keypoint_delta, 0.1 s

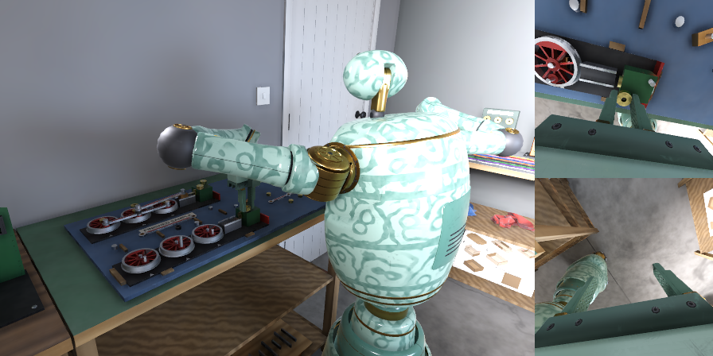R 624 376 1292, 0 100 2, 88 -1 48, 98. L -59 424 934, 0 100 0, 71 0 70, 23. Base. Camera 508, 0 33 94, 100 -1 0

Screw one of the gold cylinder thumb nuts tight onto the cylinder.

R499500500 L500502501488501474512501523 B500500500
